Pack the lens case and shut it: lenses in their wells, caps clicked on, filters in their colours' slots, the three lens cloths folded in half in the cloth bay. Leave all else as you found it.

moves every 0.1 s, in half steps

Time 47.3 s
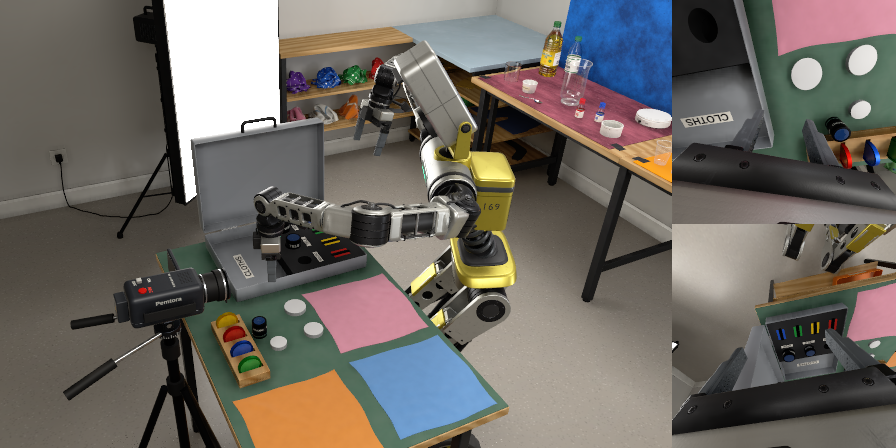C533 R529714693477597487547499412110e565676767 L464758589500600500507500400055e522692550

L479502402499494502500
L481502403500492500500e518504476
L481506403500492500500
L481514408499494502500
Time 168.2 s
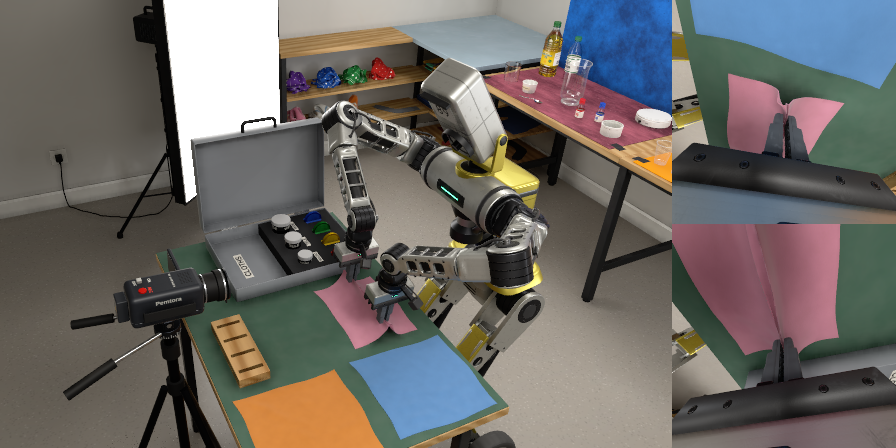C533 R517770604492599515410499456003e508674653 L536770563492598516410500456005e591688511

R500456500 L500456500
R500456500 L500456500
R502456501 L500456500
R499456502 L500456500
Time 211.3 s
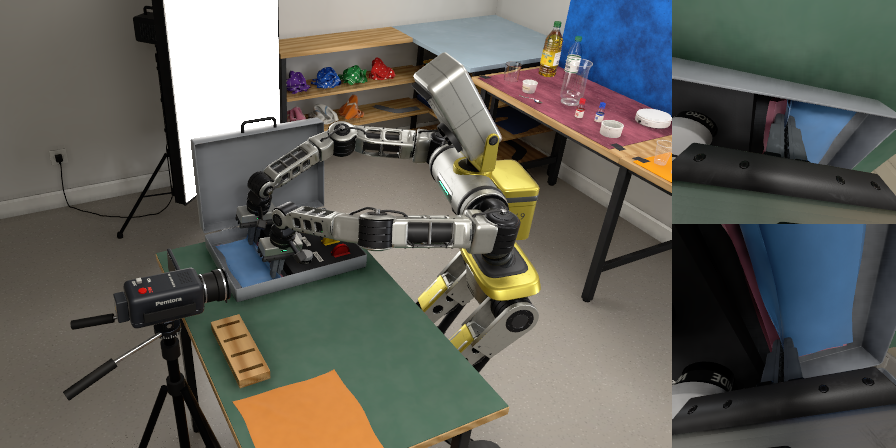C533 R444778656483598511411490456003e510707692 L464778616483598511411489456003e528706567

R500500500500500500514 L500500500500500500515
hold
hold
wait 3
R503496500 L503496502
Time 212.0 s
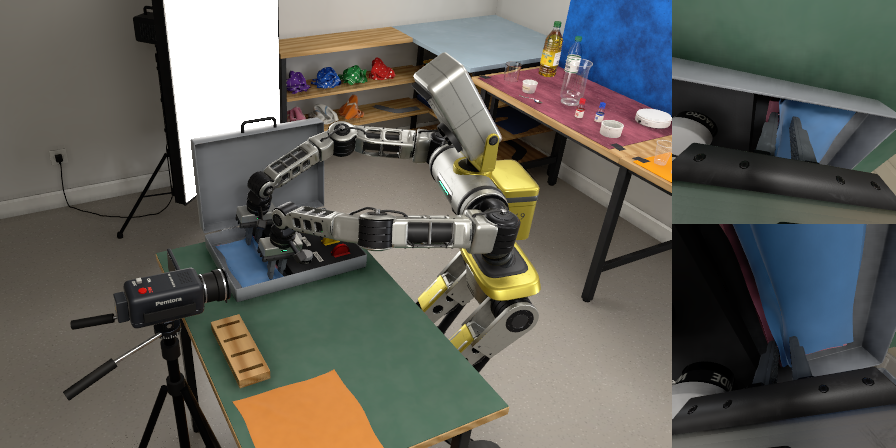C533 R444778656483598511411490456017e510707692 L464778616483598511411489456018e528706567

R506492502 L508492503
R508490503 L509490504
R506490505 L509490504
R506490505 L508488503
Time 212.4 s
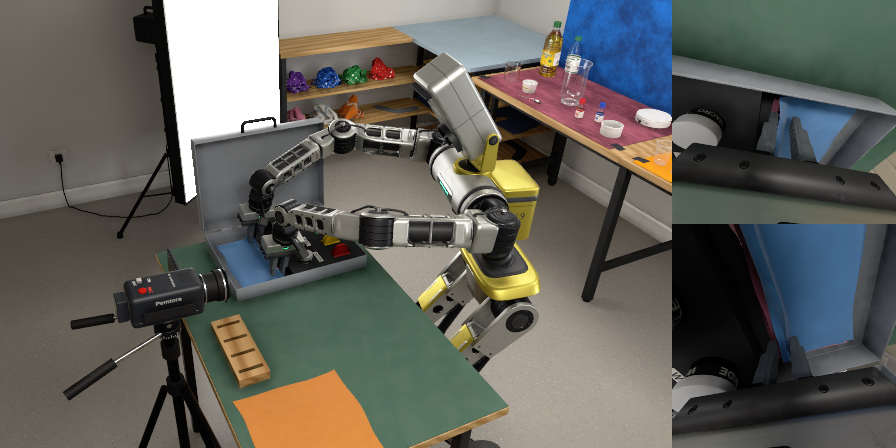C533 R445776657483598511411490456017e510705694 L465776616483598511411489456018e528704565

R508488503 L505488504
R506486502 L505488504
R502484501 L503484502
R500472497 L500470497
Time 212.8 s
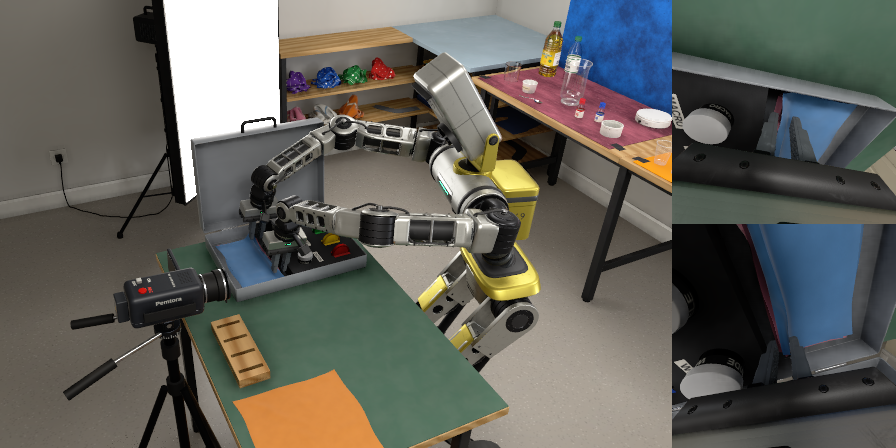C533 R446773657483598511411489456017e510703696 L466773617483598511411489456018e528702565

R498456493500502500506 L496456492500500500503
R494444491 L494450485497506500500
R497446490500502500504 L491454478494514501506
R499460492500504500500 L491468468492522501500
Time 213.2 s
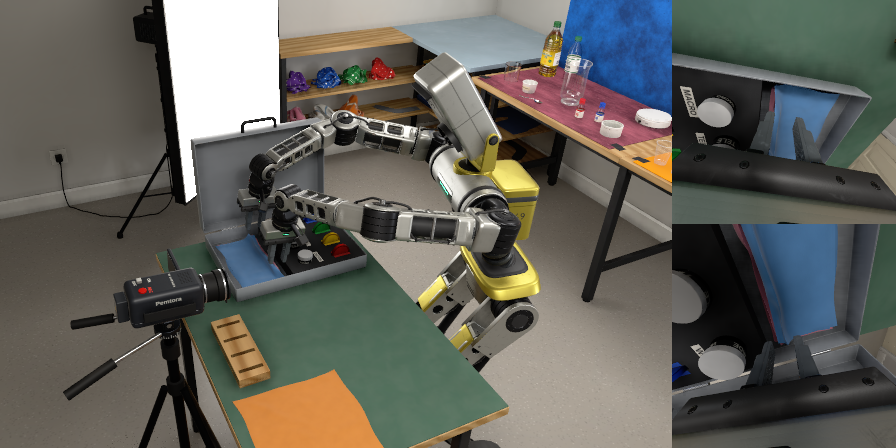C533 R446762656483598511410489457027e511698694 L465763614483598510409488461027e529698563

R502476494500504500505 L492482464489530502507
R502484497 L492488461487532500500
R502484497498502499505 L493488460486532502506
R502484497498504499500 L493486460486532502500
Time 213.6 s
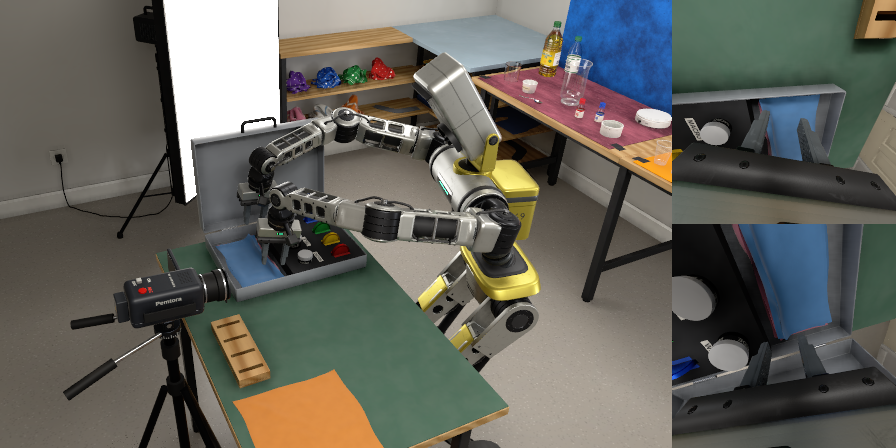C533 R446758655484598511409489459037e511696694 L463760606484599504402485484040e530696561

R504486495500504500505 L492488461486532502507
R504486495500504500500 L490488460486532502500
R504484495500502500505 L493488460486534502507
R501484496500502500500 L493488460486534502500
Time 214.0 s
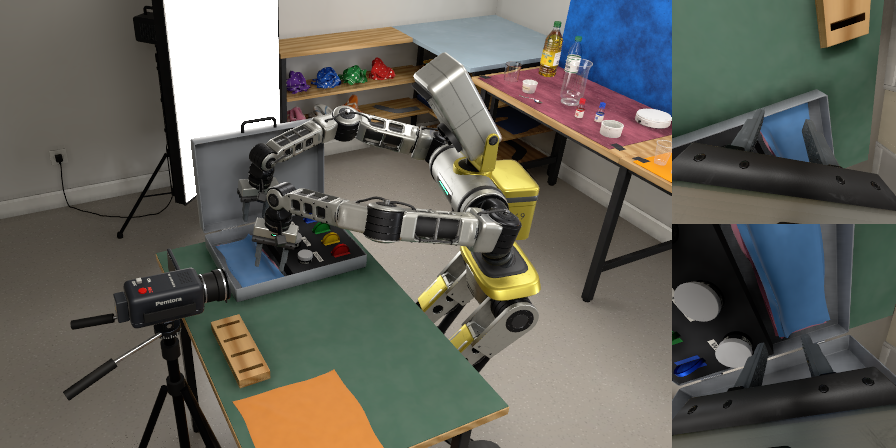C533 R447754654484598512408489462047e511695693 L462757597483598498402483511054e531695558

R502484497500504500505 L492488461486532502506
R502484497 L492488461486532502500
R502484497500504500505 L492486461486532502507
R504486495 L492486461486532502500
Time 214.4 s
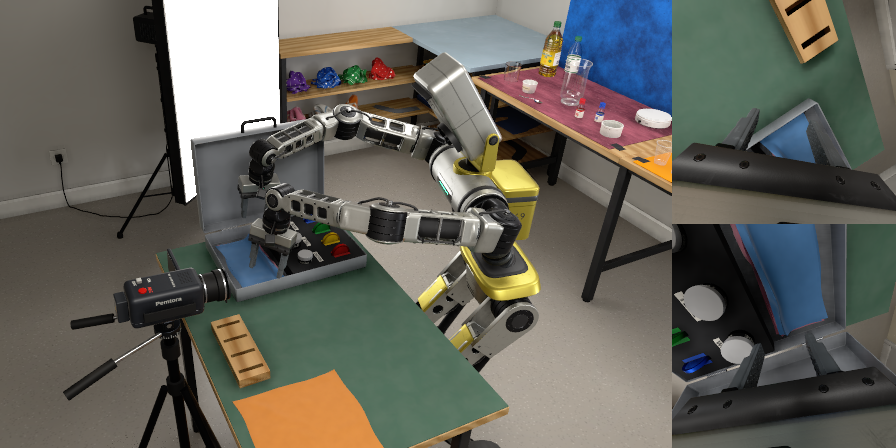C533 R447751653484598512407489464057e512693692 L460754588480598493408484536067e532693555

R502486497500502500503 L492488461486532502503
R502488497498502499500 L493490470489526502500
R501490498 L494492478493518502500
R500494497500502500500 L497496488497510500500
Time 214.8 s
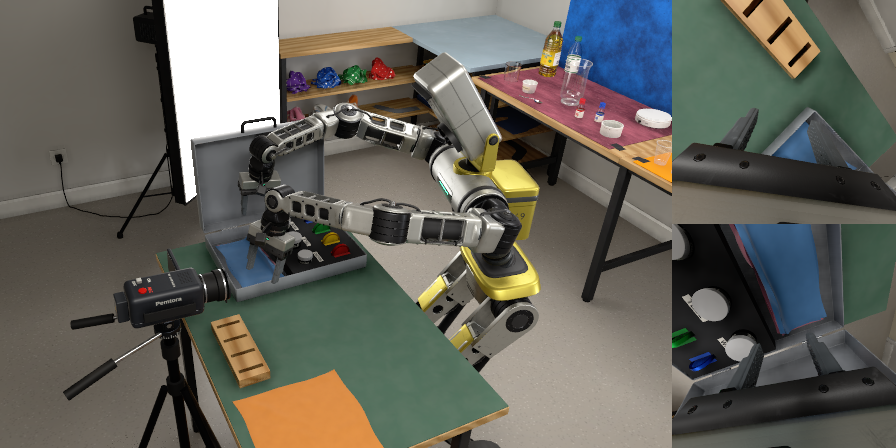C533 R448748652485598511407490466060e512692692 L458752582477597489417486555070e533692552

hold
hold
hold
B500500503
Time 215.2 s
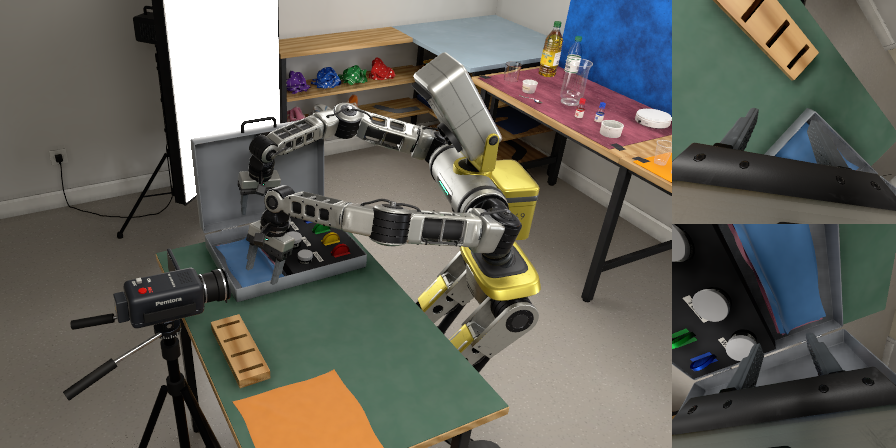C533 R448748652485598512406489466060e512692691 L458752581477597489418487556070e533692552

B500500512
B500500524
L500500497 B500500537
L501500496 B500500548
